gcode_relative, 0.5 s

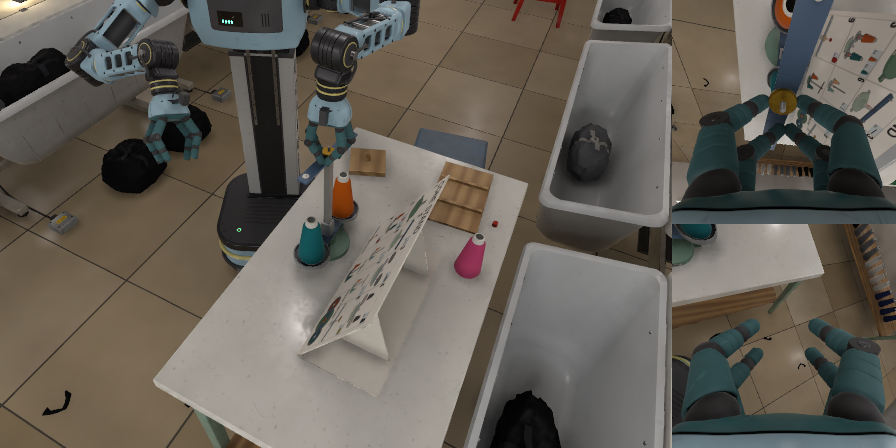R 543 -108 251, 63 17 -76, 63 -69 36, 50, tips 18 -33 131, 19 33 131, -19 33 131, -19 -33 131. L 598 235 314, 13 -4 -99, 29 96 0, 25, tips 19 20 131, 19 -22 131, -19 -5 131, -19 8 131. Base. Camera 1357 250 942, -67 1 -74, -2 100 3

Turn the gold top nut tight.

T1 G91 G1 X0.0 Y0.0 Z0.0 A0.0 B0.0 C0.0 S50.0
T2 G91 G1 X0.3 Y-0.2 Z0.2 A0.0 B0.0 C0.0 S7.0
T2 M100 (thumb) 0.0 -25.0 -13.0
T2 M100 (index) 0.0 36.3 -23.7
T2 M100 (middle) 0.0 31.4 -30.2
T2 M100 (ring) 0.0 -31.5 -28.1
